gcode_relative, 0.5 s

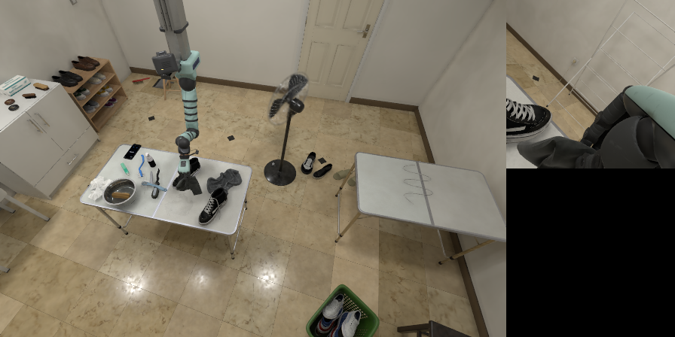R 530 143 242, 20 5 -98, 94 26 21, 4, tips 15 37 125, 21 55 126, 5 55 125, -12 43 56, -28 40 51. Base. Camera 1321 748 1563, -59 -12 -80, -22 98 1

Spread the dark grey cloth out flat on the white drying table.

G91 G1 X0.0 Y0.0 Z0.0 A0.0 B0.0 C0.0 S0.0
